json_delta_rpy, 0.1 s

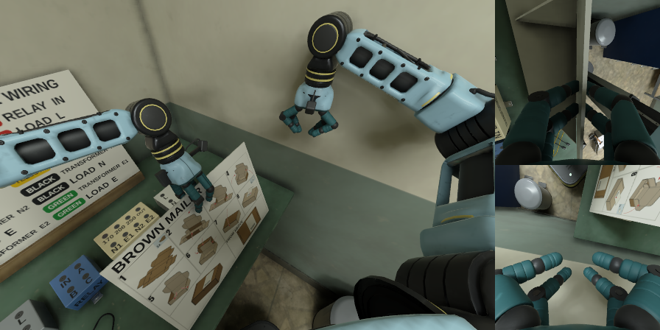R 459 -334 332, 0 0 -100, 68 74 0, 33, tips 19 -24 109, 19 24 109, -19 17 131, -19 -17 131. L 414 -25 240, -32 -22 -92, -76 -52 39, 0, tips 19 9 129, 19 -3 129, -19 -3 129, -19 9 130. Base. Head -22 45. Camera 130 -32 626, 66 -27 -71, -38 -93 0

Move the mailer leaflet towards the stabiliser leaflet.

{"left": {"position": {"x": -7.6, "y": -5.5, "z": 2.3}, "rotation": {"roll": 0.9, "pitch": -1.7, "yaw": 0.0}}}
